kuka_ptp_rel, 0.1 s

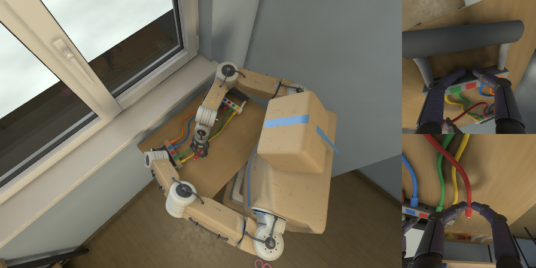R joints 101 4 -97 97 -69 2 18, 370 -4 58, 5 23 -97, -97 25 1, 5, tips 0 -11 145, 0 11 146. L joints 100 -1 -127 50 -41 38 -63, 524 50 20, 1 -36 -93, 74 -62 25, 12, tips 0 15 146, 0 -14 146. Torso joints 393. Base. Camera 229 285 1061, 15 -37 -92, -94 -33 -2

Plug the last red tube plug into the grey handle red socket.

R: PTP_REL {A1 -0.22, A2 0.14, A3 -0.28, A4 -3.81, A5 -0.41, A6 -0.15, A7 1.82}
R: GRIP(0.0)
L: GRIP(12.8)
